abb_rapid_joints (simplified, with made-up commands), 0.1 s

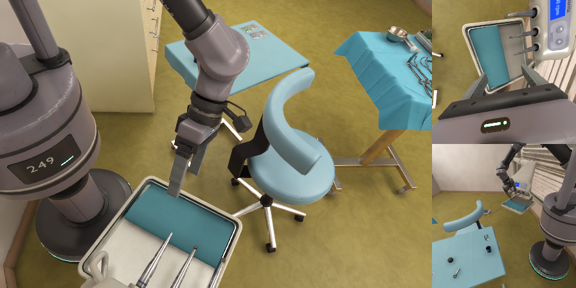R joints -38 41 98 -50 65 24, 453 187 177, 16 -45 -88, 29 -83 47, 90. Torso joints 124. Camera 653 9 665, -36 48 -80, 70 70 11
MoveAbsJ [-38.4,41.2,98.1,-50.4,65.0,23.7], v10, fine, tool0;
g_MoveTo 89.9;
Set_torso [124.2];

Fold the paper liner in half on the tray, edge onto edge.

Stop;
